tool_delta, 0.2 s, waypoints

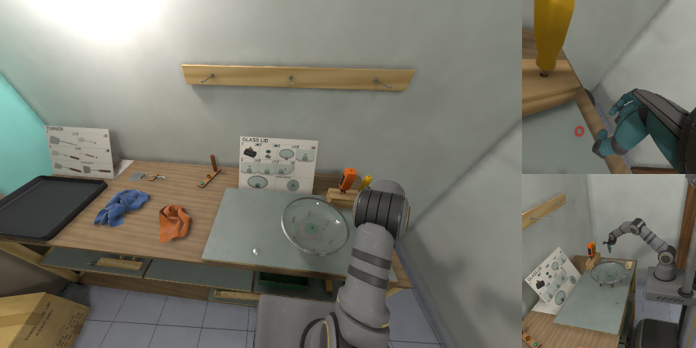R 522 640 454, -10 99 8, 95 7 29, 18, tips 14 17 91, 14 60 91, 5 37 62. Base. Camera 747, 0 67 75, 100 0 0

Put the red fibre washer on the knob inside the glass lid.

R501503546493501496499t500501500i500501500m500500501
